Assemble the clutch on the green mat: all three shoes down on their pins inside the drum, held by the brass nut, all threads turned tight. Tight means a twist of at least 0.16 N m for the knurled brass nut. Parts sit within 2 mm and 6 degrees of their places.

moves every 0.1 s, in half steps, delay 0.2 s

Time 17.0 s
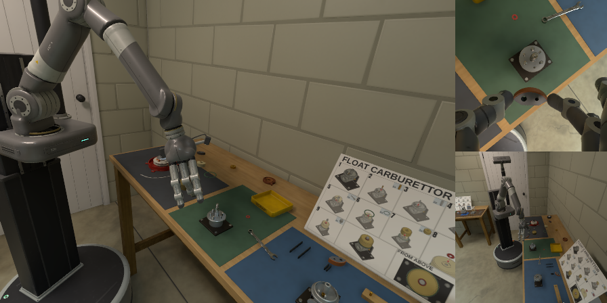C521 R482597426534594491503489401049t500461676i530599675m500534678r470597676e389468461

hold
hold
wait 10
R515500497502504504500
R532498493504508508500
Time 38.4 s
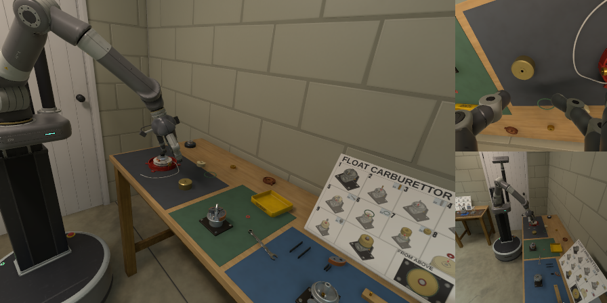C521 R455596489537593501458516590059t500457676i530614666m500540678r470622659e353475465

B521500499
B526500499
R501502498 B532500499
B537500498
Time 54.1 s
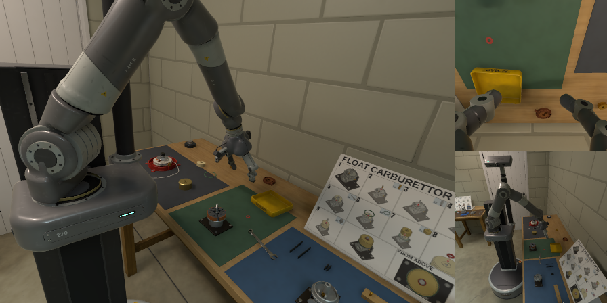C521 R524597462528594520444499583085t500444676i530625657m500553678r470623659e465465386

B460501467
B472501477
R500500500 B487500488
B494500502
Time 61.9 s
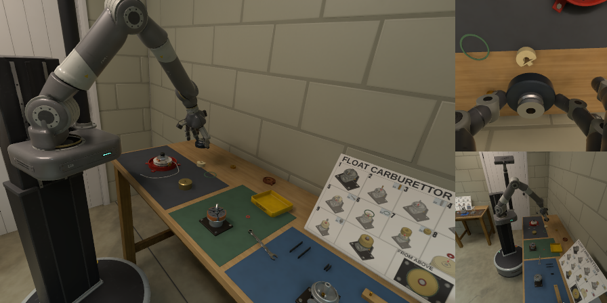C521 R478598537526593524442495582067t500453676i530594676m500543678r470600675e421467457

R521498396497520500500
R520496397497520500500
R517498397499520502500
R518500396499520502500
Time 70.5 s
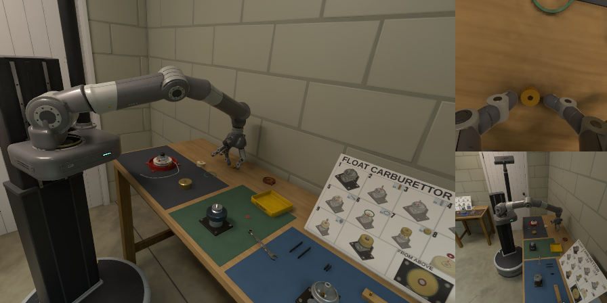C521 R520626540498600502425497566034t500470675i530625657m500527678r470619662e454522475

hold
Rt500504500m500495500
Rt500501500i500499500m500497499
Rt500504499i500497503m500492497r500503497
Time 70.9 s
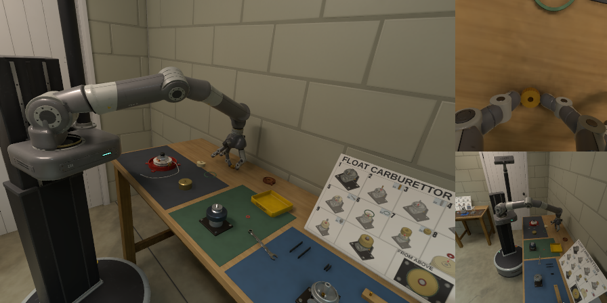C521 R520627540498600502425497566026t500473676i530625657m500523678r470619662e454522475

R498500499t500508498i500493506m500486495r500499501
R498484499t500509497i500492506m500486495r500495504
R500464500t500510497i500491507m500486495r500494505
R501434498500498500500i500493505r500494505
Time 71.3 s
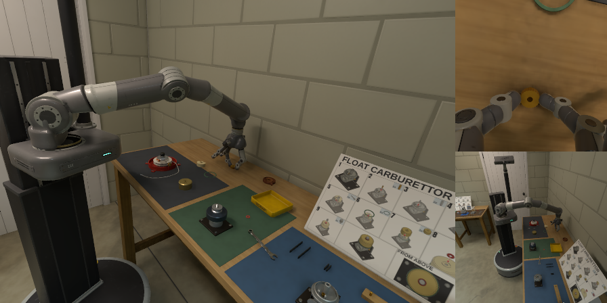C521 R520626540498600502425497566024t500473676i530617664m500521677r470616664e454521475

R499418494501498498500i500497502r500494504
R500416482502496494500
R498428462503494490500i500501499r500496502e487426443
R496448439507492485500r500495503e484416419
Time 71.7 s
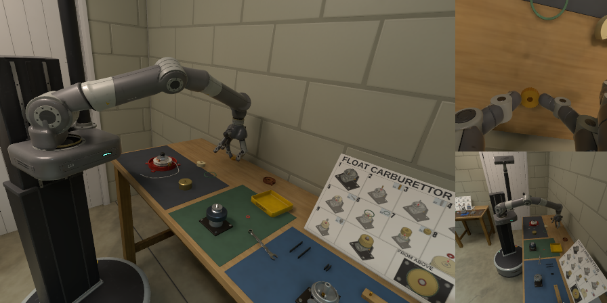C521 R520610538501600503424499565024t500473676i530606672m500521677r470609669e452510471

R496466419509490479500r500495503
R492478406509490476500r500494503
R489484400509490474500
R487492396506490474500
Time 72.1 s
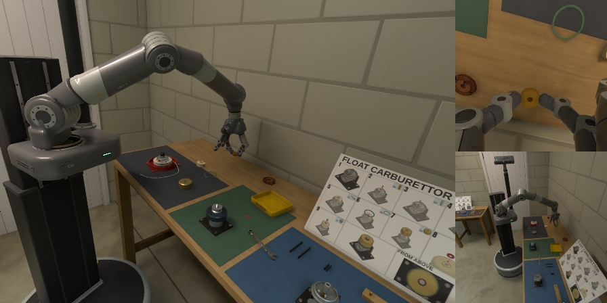C521 R520601522516598509420507559024t500473676i530603673m500521677r470603673e446491452

R486494395501490477500t500510497r500496502
R486496395497490482500
R484498396493490489500m500487496r500496502
R486498395491490495500
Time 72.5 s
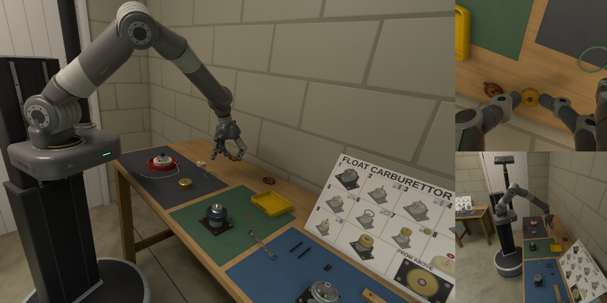C521 R517600499532594513418521553024t500474676i530603673m500521677r470599675e435477438

R484498396490492500500
R481498397489492504500m500486495r500498501
R483498398487490510500
R483500398487490515500
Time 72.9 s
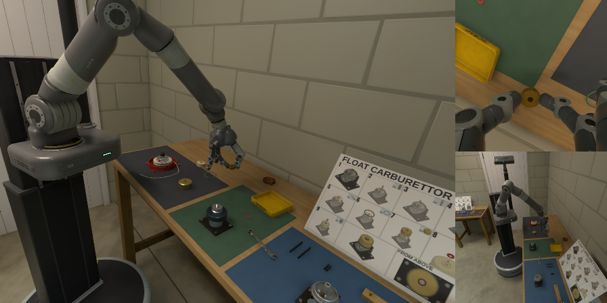C521 R513599473532594508414526544024t500474676i530603673m500522678r470596676e427471428

R483500398489490522500
R483498398490490528500
R483500398491490529500
R483502398494490529500
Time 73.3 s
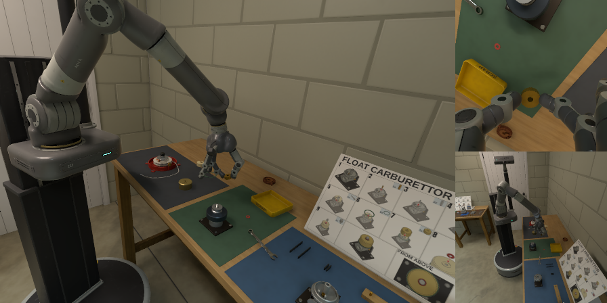C521 R509599450516599502407514535024t500474676i530603673m500522678r470595676e425473415

R482502399497490526500
R483504408499490520500
R484508419500494513500
R489512441499498507500
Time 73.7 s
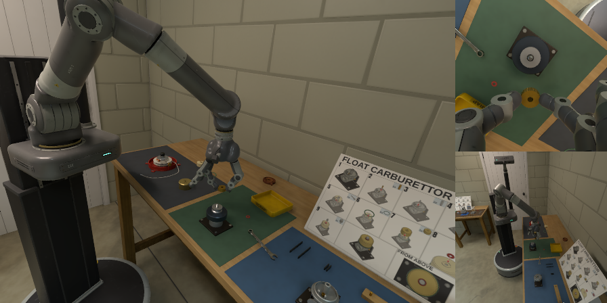C521 R505600431500600501404500528024t500474676i530603673m500522678r470595677e425477405

R494518469
R498514490
R500506497
hold
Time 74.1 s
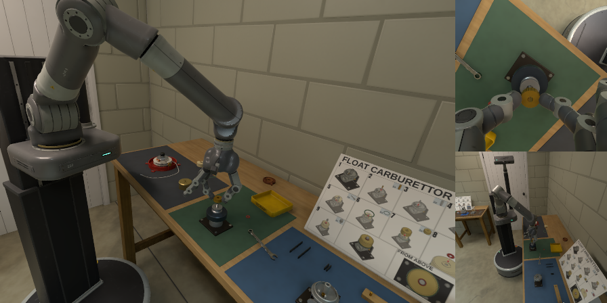C521 R503603423497600501404497527024t500474676i530603673m500522678r470595677e425479401

hold
R500504500500500497500
R499508502501498496500
R499510502
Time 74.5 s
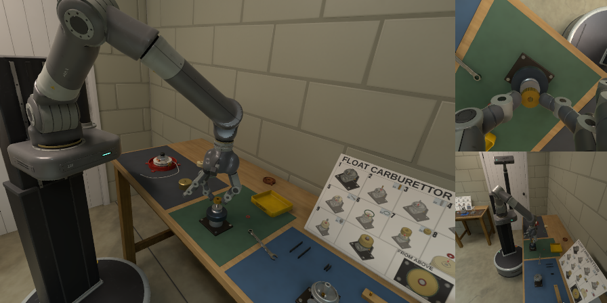C521 R503604423498600501404498527024t500474676i530603673m500522678r470595677e425479401

R500510500
R500510500
R500508500
R500504500
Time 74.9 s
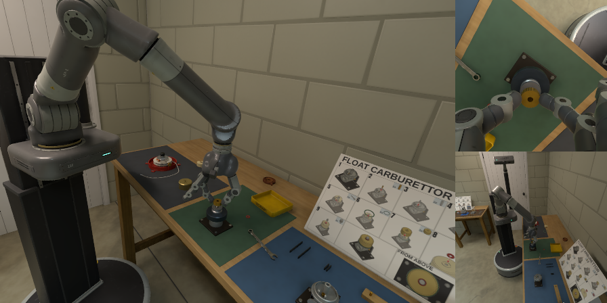C521 R503606423499600501404499526024t500474676i530603673m500522678r470595677e426480401

R500502500
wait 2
R500502500500544500500
R500502500500588500500
R500500500499604502500
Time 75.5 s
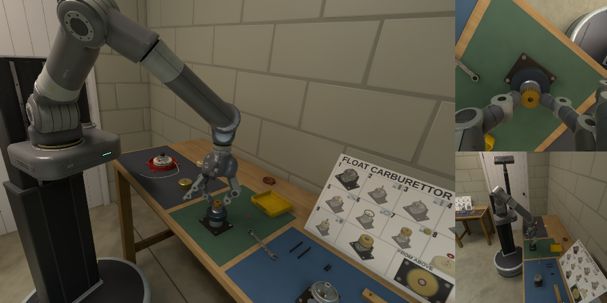C521 R503606423499600501408499539024t500474675i530603673m500522678r470595677e426479401

R500500500499604502500
R500502500500604500500
R500500500501604498500
R500502500500602497500
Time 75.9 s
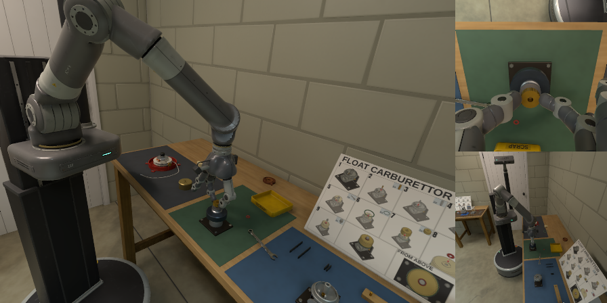C521 R503606423500600501454499589024t500474675i530603673m500521678r470595677e426476408

R500502500498602499500
R500500500500604500500
R501502498500606500500
R501502498500608500500
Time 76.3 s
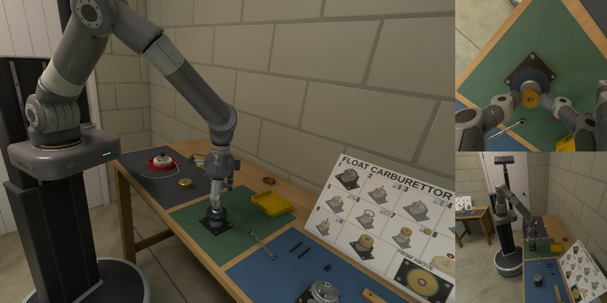C521 R503607423502600501532499595024t500474676i530603673m500521678r470595677e427474416

R500500500500608500500
R500500500500608500500
R500502497500608500500
R498502499500608500500
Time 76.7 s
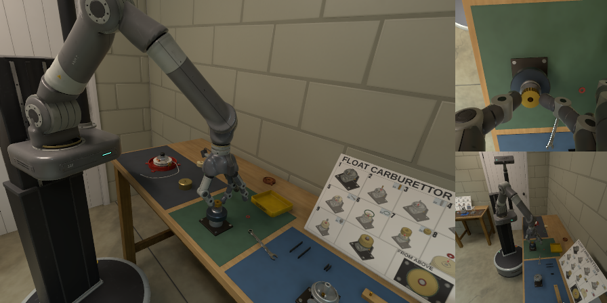C521 R503607423502600499595499531024t500474675i530603673m500522678r470595677e428472424

R500500500500606500500
R500502500500606500500
R498502499500608500500
R498500499500608500500
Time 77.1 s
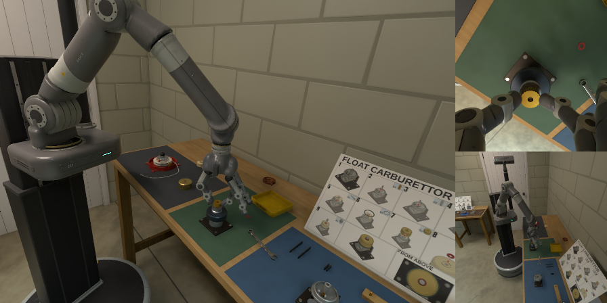C521 R503607423501600498592499460024t500474675i530603673m500521678r470595677e429472432

R500502500500608500500
R500502500500608500500
R500502500500608500500
R499502502500608500500
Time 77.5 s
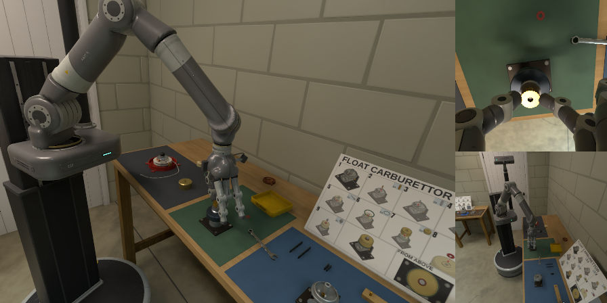C521 R503607423499600499532499405024t500474675i530603673m500521678r470595677e431473440

R499502502500608500500
R499502502500608500500
R500502500499608502500
R500502500499606502500
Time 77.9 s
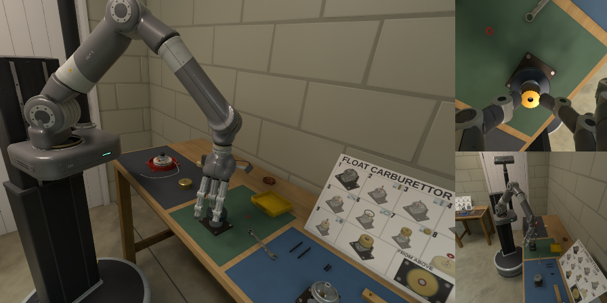C521 R503607423499600500451499413024t500474675i530603673m500522678r470595677e432474447

R500502500500606500500
R499502502500608500500e503510531
R499502502500608500500
R502502501500608500500
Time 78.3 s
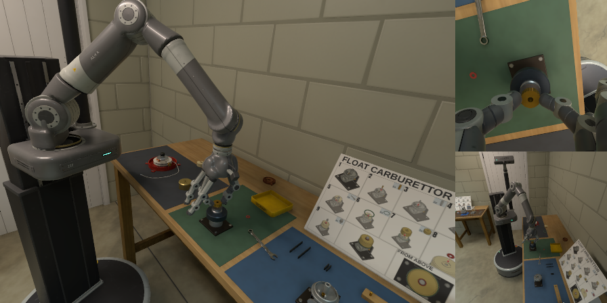C521 R503607423499600501403499477024t500474675i530603673m500522678r470595677e433477455

R502502501500608500500
R502502501500578500500
R500500500500534500500
hold
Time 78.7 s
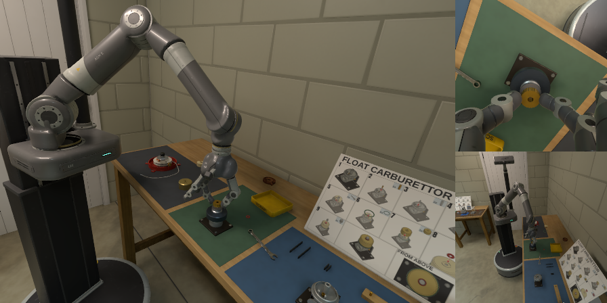C521 R503607423500600502416499554024t500474675i530603673m500522678r470595677e434480463

hold
R500502500500496500500t500507498i500503498m500490497
R500502500500492500500t500502499i500501499m500497499e504506508
R500502500500484500500t500499500i500501500m500501500e504508514
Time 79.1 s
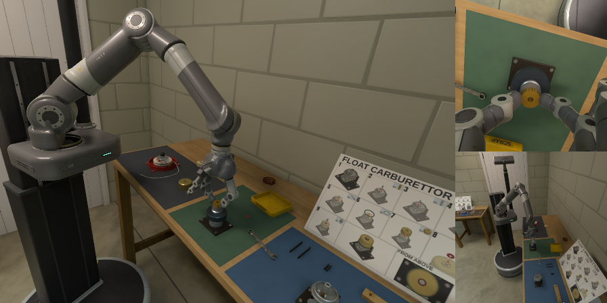C521 R503607423500600502420499561024t500474675i530603673m500522678r470595677e434480464

R500502500498468499500t500497500m500502500
R500502500498438499500t500496500m500503500
R498502499498410499500m500503500
R500502497498398499500i500502499m500504500r500504498
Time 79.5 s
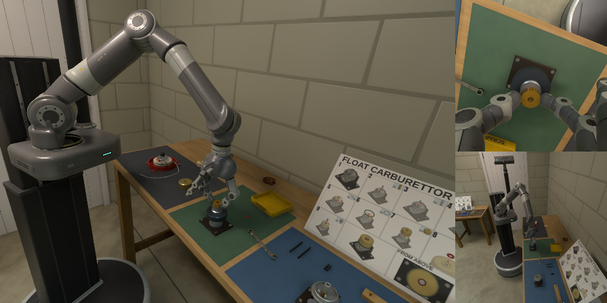C521 R503607423500600502410500544028t500472676i530602674m500524678r470595677e434480463

R500500500498396499500i500510493r500514492
R500500500500396500500i500512492r500517490
R498500499500396500500i500508494r500516490
R500500497500398497500i500514489r500516489
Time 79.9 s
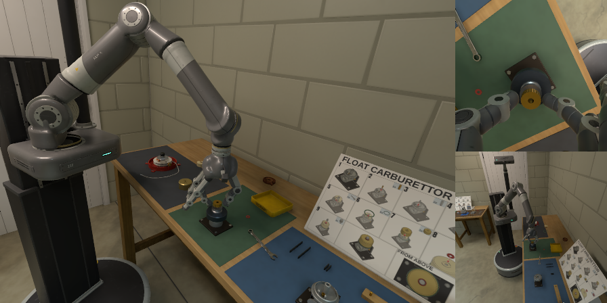C521 R503607423500600501405500468035t500470676i530608670m500528678r470602673e433476454

R500500500501398498500i500510492r500513490
R500500500500396500500r500510492
R501502498500398500500
R501502498500398500500i500505496
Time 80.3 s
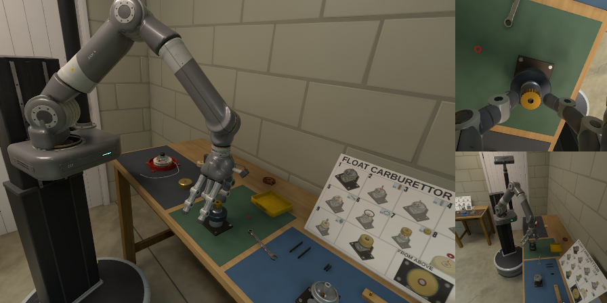C521 R503608423500600500466500406035t500470676i530619662m500528678r470622659e432474446

R500500500500398500500i500505496
R500498500500396500500i500505496
R500500500500396500500
R500500500500398500500
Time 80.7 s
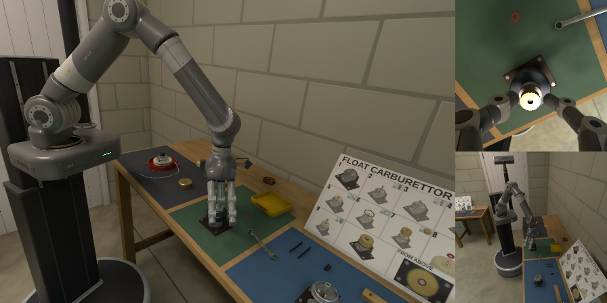C521 R503608423500600500544500410035t500470676i530623659m500528678r470624657e431473438

R500500500500398500500
R500500500500398500500
R500500500502396501500
R500500500502396501500
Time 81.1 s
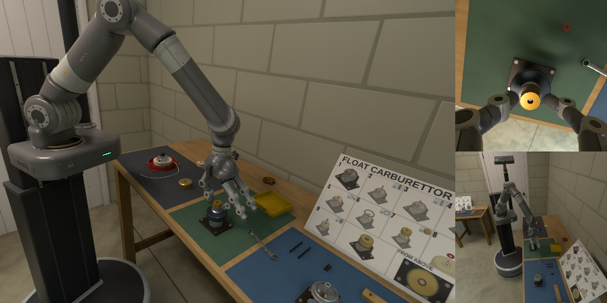C521 R503608423500600500591500459035t500470676i530624657m500528678r470624657e430473431

R500500500500398500500
R499500502500398500500
R499500502500398500500
R500500500500398500500
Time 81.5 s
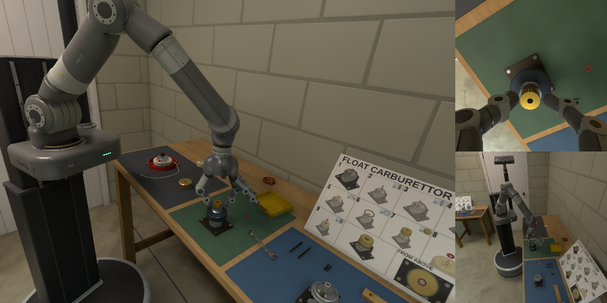C521 R503608423500600500593500537035t500470676i530625657m500528678r470624657e429473423

R500500500500396500500
R498500499500396500500
R497500500500398500500
R499500502500398500500
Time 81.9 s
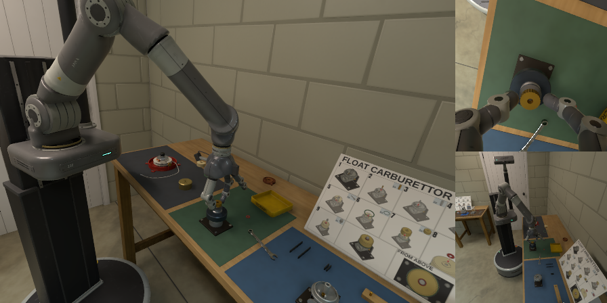C521 R503608423500600500538500593035t500470676i530625657m500528678r470624657e428475416

R500500500500396500500t500503500m500496500
R498500499500396500500t500504500m500495500
R498500499500398500500t500504500m500495500
R500500500500398500500t500504500m500495500
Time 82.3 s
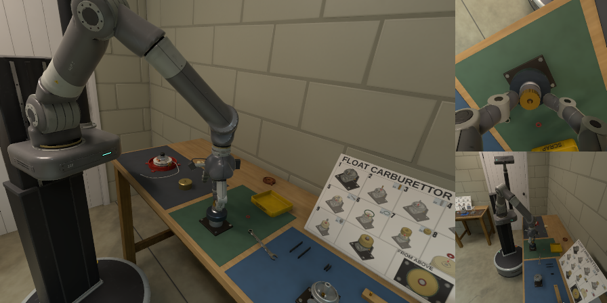C521 R503608423500600500451500587031t500471676i530625657m500526678r470624657e427477409

R500500500500406500500t500499500m500495500
R500500500500444500500t500499500m500499500
R500500500500494500500t500503499i500498501m500494498r500499501
R500500500500548500500t500508498i500494505m500489496r500494505
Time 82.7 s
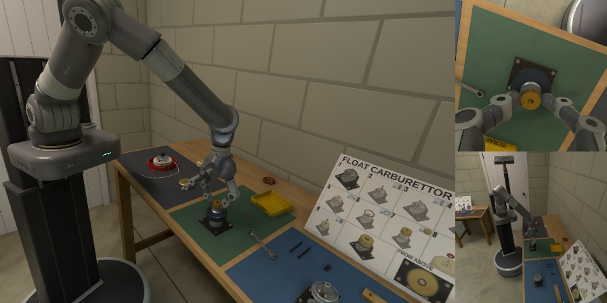C521 R503608423500600500409500540028t500472676i530625657m500523679r470624657e426479403

R500500500500588500500t500511497i500493506m500485494r500493506
R502500501500604500500i500492506r500493506
R502500501500606500500t500510497i500492506r500492506
R500498500500606500500i500492506m500486495r500492506
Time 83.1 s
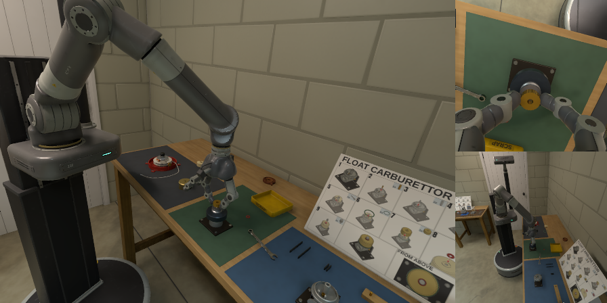C521 R503608423500600500435500576024t500474675i530619662m500522678r470619662e427477408

R500498500500606500500i500492505r500492506
R501498498500604500500i500492505r500492505
R501498498500604500500i500492505r500493505
R501500498500606500500i500492505r500496502
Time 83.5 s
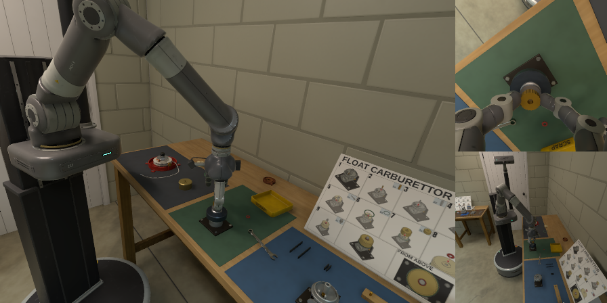C521 R503608423500600500511500599024t500474675i530609669m500522678r470611668e428475415

R500500500500606500500i500492505r500496502
R501498498500604500500i500493503r500501499
R501498498500604500500
R500500500500604500500
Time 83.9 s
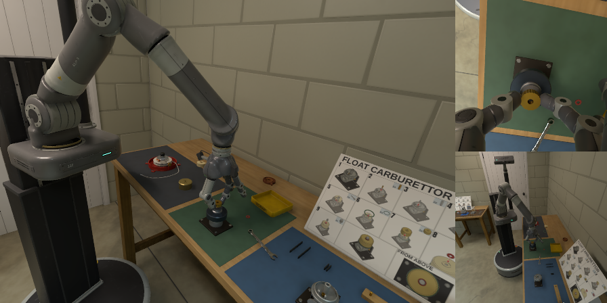C521 R503608423500600500586500552024t500474675i530599675m500522678r470600675e429474422

R500500500500606500500i500497501
R500498497500606500500
R500500497500604500500
R498500499500604500500
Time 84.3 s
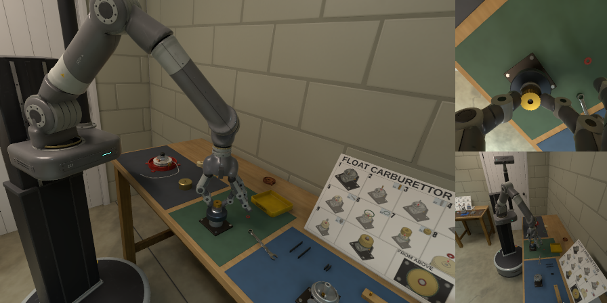C521 R503608423500600500599500483024t500474675i530596675m500522678r470603673e430473429

R498498499500606500500
R498500499500606500500
R498500499500604500500
R498500499500604500500
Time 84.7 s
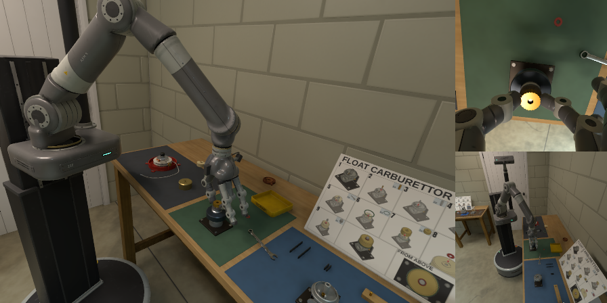C521 R503608423500600500556500417024t500474675i530594676m500522678r470603673e431473437

R497500500500606500500
R499498502500606500500
R499500502499604502500
R499500502499604502500
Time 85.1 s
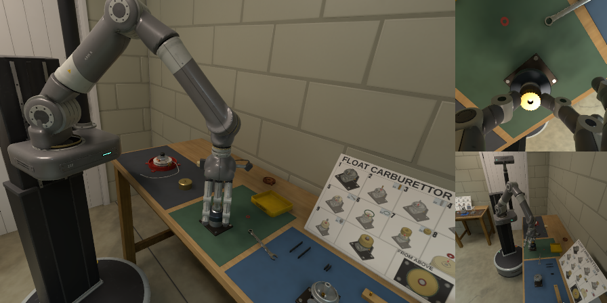C521 R503608423500600501478501402024t500474675i530594676m500522678r470603673e432474445

R499500502500606500500
R499500502500606500500
R499500502500604500500
R499500502500604500500
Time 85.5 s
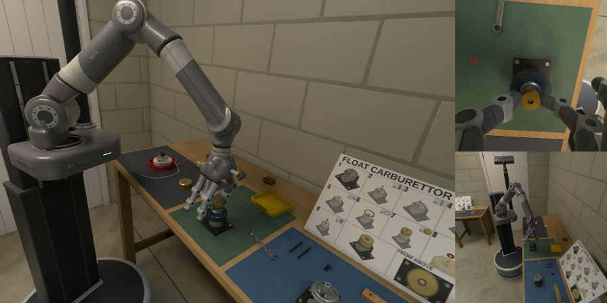C521 R503608423500600501414500449024t500474675i530594676m500522678r470603673e433476454

R500500500499604502500
R500500500499604502500
R502500501500598500500
R500500500500560500500
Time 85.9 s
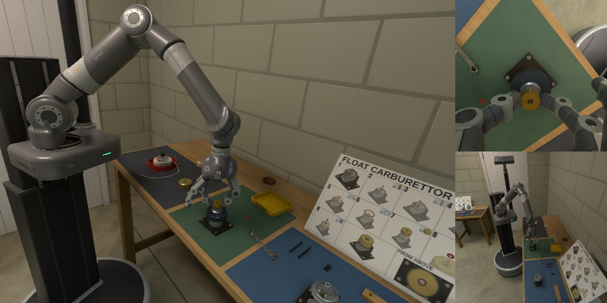C521 R503608423500600500404500527024t500474675i530594676m500522678r470603673e435481464

R500500500500520500500
hold
hold
R500498500500496500500t500507498m500489497r500504498
